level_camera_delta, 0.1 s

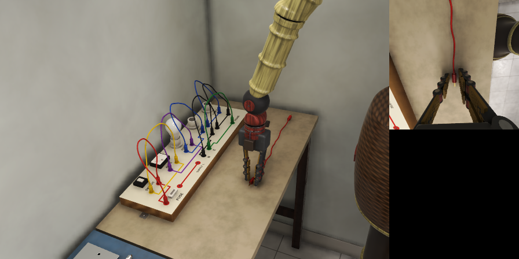R 118 856 985, -5 100 -8, 86 0 -51, 25. Base. Camera 878, -5 55 83, 100 9 0

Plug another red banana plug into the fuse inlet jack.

R500502500500500500475 B500500500
